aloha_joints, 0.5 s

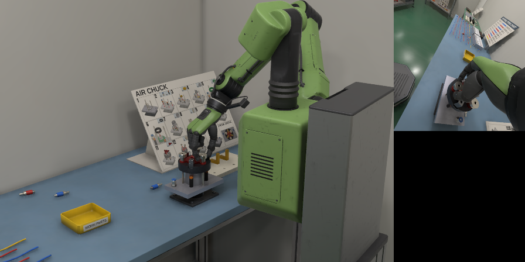R joints -29 137 119 27 87, 425 -221 149, -1 0 -100, 35 94 0, 16, tips 13 26 124, 17 68 126, 7 45 69, -10 42 61. Torso joints 647. Base. Camera -526 1095 778, 56 -76 -32, -80 -59 0
[-0.504, 2.389, 2.082, 0.465, 1.522, 0.17, 0.013, 0.026, 0.124, 0.017, 0.068, 0.126, 0.007, 0.045, 0.069, -0.010, 0.042, 0.061, 0.647, 0.000, 0.000, 0.000]

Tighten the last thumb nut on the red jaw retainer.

[-0.504, 2.389, 2.082, 0.464, 1.522, 0.00, 0.004, 0.040, 0.123, 0.027, 0.054, 0.124, 0.007, 0.045, 0.069, -0.010, 0.042, 0.061, 0.647, 0.000, 0.000, 0.000]
